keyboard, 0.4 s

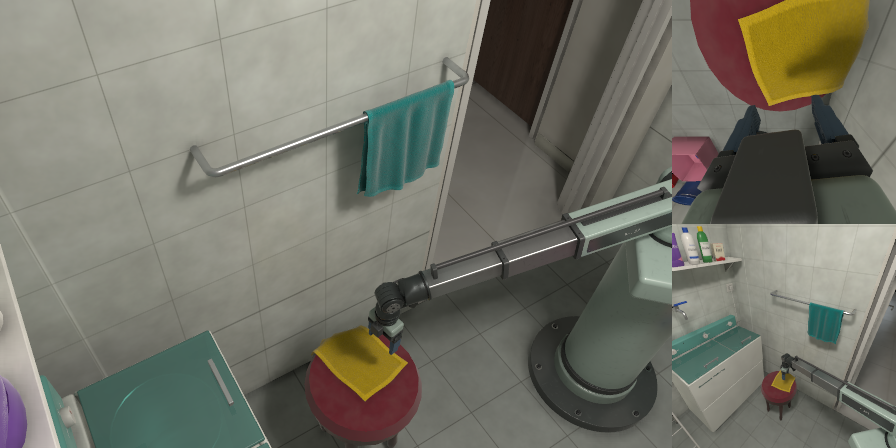R 163 1557 916, 0 100 0, -66 0 75, 75. Camera 2172, 1 75 66, 100 -2 0

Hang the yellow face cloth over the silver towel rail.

> d1 f27 s3 q1
